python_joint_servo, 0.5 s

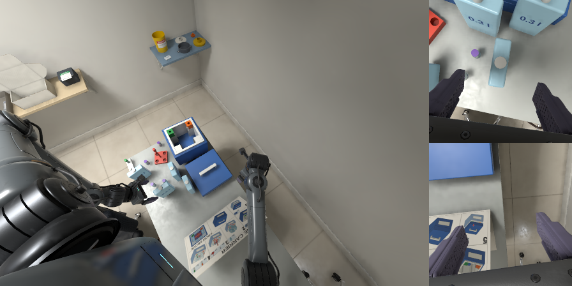R joints 14 -10 -32 79 8 -95 128, 461 20 292, 1 3 -100, 97 -24 1, 94. L joints -6 83 -95 119 35 -26 -124, 95 375 237, 36 -10 -93, -26 -96 0, 94. Torso joints 742. Base. Camera 208 37 1073, 34 26 -91, 61 -80 0
right.servo_j([0.252, -0.166, -0.555, 1.386, 0.147, -1.658, 2.242])
right.gripper.move(0.094)
left.servo_j([-0.097, 1.444, -1.649, 2.083, 0.608, -0.445, -2.160])
left.gripper.move(0.094)
torso.move(0.742)
base.move(0.000, 0.000, 0.000)

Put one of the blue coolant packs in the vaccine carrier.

left.servo_j([-0.001, 1.400, -1.703, 2.034, 0.563, -0.458, -2.124])
left.gripper.move(0.058)
